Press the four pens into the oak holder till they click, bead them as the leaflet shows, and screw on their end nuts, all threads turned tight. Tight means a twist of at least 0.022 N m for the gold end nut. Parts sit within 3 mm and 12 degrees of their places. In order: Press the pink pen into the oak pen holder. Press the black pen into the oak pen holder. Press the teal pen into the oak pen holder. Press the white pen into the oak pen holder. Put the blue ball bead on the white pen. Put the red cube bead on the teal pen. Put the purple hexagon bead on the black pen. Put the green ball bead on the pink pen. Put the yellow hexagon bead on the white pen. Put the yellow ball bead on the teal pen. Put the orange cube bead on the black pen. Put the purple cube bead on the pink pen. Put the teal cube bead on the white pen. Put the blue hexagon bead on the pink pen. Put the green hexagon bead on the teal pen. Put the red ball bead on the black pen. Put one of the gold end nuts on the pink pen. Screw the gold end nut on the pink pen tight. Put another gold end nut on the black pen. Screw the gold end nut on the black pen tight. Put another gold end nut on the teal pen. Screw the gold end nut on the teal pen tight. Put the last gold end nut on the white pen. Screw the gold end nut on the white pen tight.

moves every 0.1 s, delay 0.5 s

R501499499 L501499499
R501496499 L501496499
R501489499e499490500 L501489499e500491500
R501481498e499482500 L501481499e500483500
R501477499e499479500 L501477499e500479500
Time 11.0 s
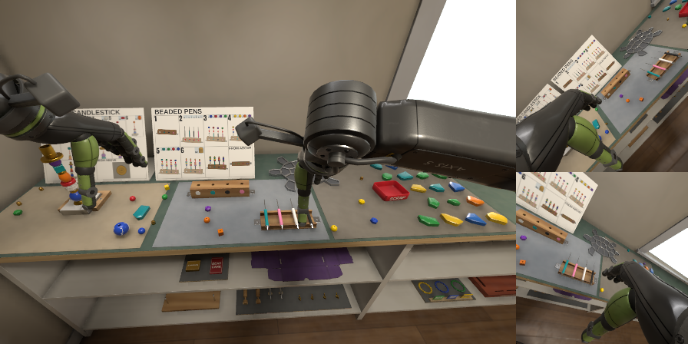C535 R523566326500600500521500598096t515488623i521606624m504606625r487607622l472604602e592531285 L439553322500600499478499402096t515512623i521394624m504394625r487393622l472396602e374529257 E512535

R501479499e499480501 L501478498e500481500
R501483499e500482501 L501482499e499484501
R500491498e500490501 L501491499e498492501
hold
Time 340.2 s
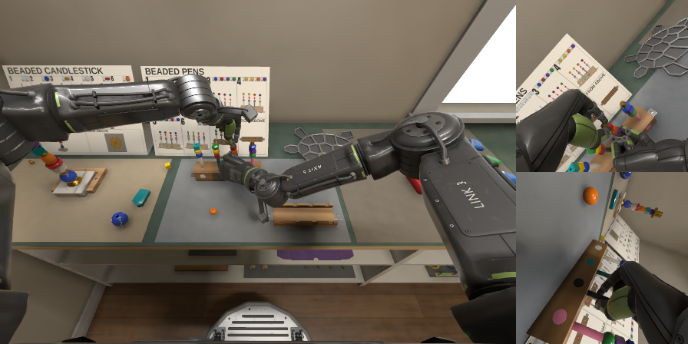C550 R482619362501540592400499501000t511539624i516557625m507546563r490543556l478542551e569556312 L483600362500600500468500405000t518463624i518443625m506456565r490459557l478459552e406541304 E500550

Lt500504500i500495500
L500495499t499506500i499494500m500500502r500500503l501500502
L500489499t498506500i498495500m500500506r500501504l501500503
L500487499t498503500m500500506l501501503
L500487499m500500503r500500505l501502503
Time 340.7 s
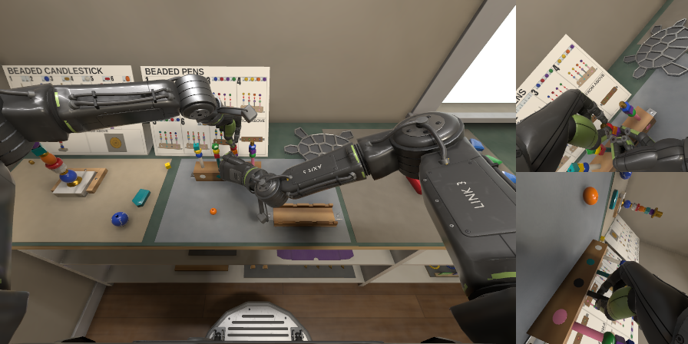C550 R482619362501540592400499501000t511539624i516557625m507546563r490543556l478542551e569556312 L483600362500600500468500405000t518464624i517443625m506456564r490459556l478459552e406541304 E500550

L500491499m500500502l501502503
Lt499500500m500500502r500499503
Lr500500502l500500502
Li499500500m500500502r500500502
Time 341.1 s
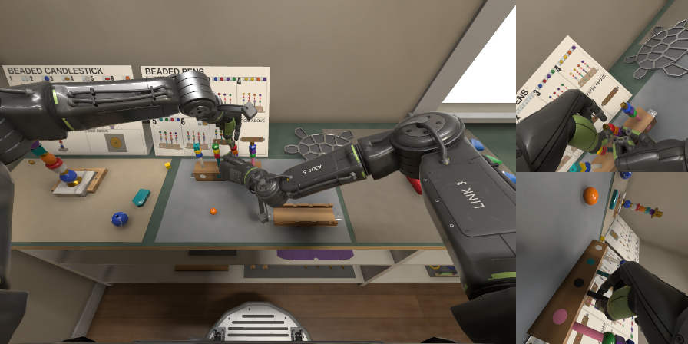C550 R482619362501540592400499501000t511539624i516557625m507546563r490543556l478542551e569556312 L483598362500600500468500405009t517470624i517436625m506456566r490460559l478459554e406540304 E500550

Lm500500502l500500501
Rt506528487 Lm500500502l500500501
Lm500500502
hold
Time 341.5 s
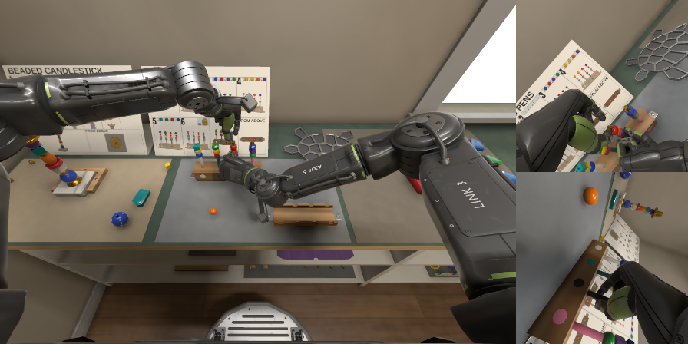C550 R482619362501540592400499501000t511539624i516557625m507546563r490543556l478542551e569556312 L483594362500600500468500405010t515471624i516435625m506456571r490460565l479461558e406538304 E500550

hold
R500505498t503518493i504481492
R500506498t500503499i500497499
R500507497t500498500i499502500
Rt500497500i496504500
R500502499t502492500i498507500m500500502r500499501l500499501
R500498499t504491500i498508499m500498506r500499502l501497503
Ri499505499m500499504r500498506l501497504 L501498498
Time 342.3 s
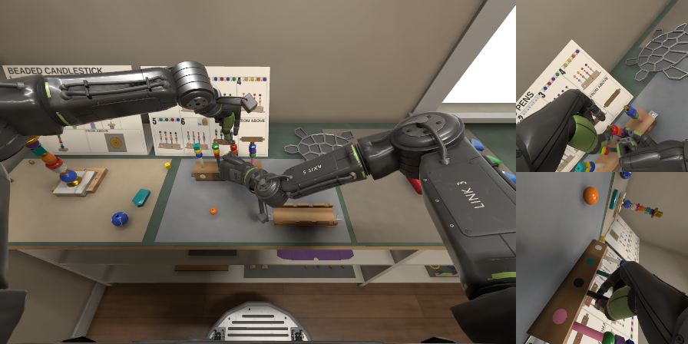C550 R482619362501539592400499501000t512539624i518557625m507546563r490543556l478542551e569556312 L483594362500600500468500405010t515471624i515435625m506456574r490460566l479461559e406538304 E500550

Rt502497501i499502500m500499507r500499504l501498505
R501498499t501500500m500501504r500497504
Rt501501500r500498503
R501498498i500499500m500500502r500499503l500500502 L501498499t500502500i500498500
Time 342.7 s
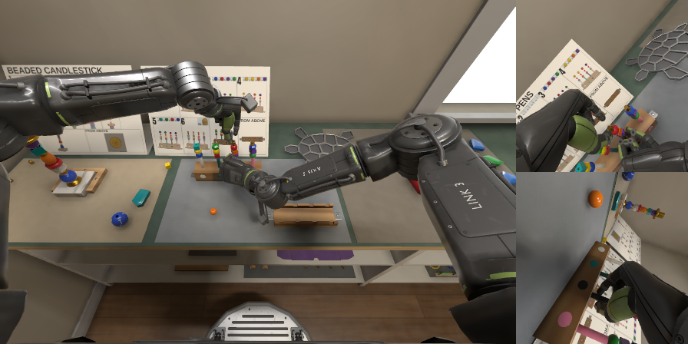C551 R482621362501541591400500501004t511534624i516561626m506546563r490543556l478542551e569557312 L483594362500600499468500405010t515471624i515435625m506456574r490460566l479461559e406538303 E500550

R501493490 L501490499
R503488480499500500500m500500502l500500502 L501480499
R512483474496501501500m500500502r500501502 L500468498
R524481472492503502500l500500502e523477495 L501459498e501480496
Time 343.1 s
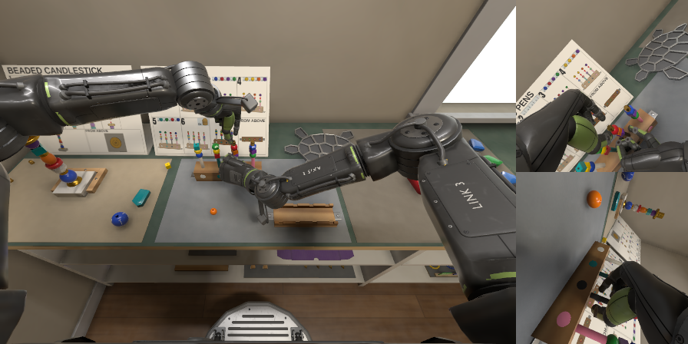C550 R482620362501541591400500501013t514527624i515567625m507544570r490540561l479539556e569557312 L483594362500600500468500405010t515471624i515435625m506456574r490460566l479461559e406538303 E500550

R535483477487504502500 L501456498
R542485482484504502500 L501456498
R545486484483505503500 L501458499
R546487485483505503500e541469476 L501461499
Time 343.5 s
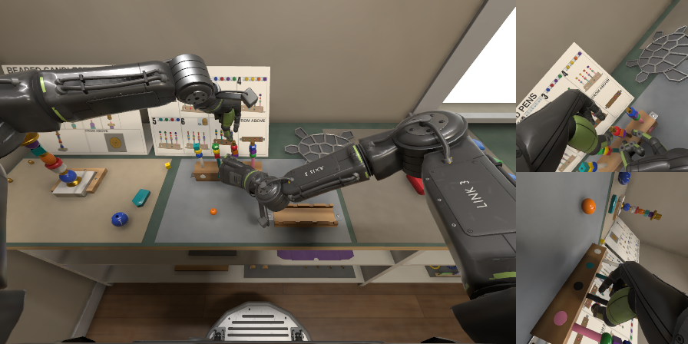C551 R483618357501541591400500501012t515528624i515566626m507544572r490539564l479539558e571555312 L483590362500600500468500405013t515473624i515433625m506456574r490460566l479461559e407536303 E500550

R546487485483505503500 L501471499
R545486485483505503500e539473467 L500482499
R545487485482505503500e538479463 L500491499
R545487485482505502500e536481460
